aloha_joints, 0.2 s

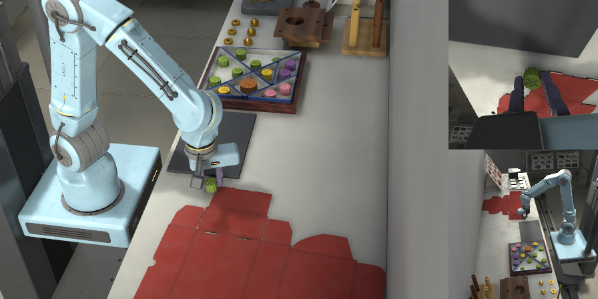R joints 24 8 6 123 -17 57 -143, 404 -120 23, 0 -1 -100, 94 34 0, 27. Torso joints 290. Camera 694 -1077 942, -19 75 -64, 98 20 -6
[0.426, 0.139, 0.104, 2.147, -0.292, 0.996, -2.494, 0.38, 0.290]

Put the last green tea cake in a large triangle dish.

[0.427, 0.118, 0.104, 2.121, -0.305, 1.053, -2.515, 0.37, 0.290]
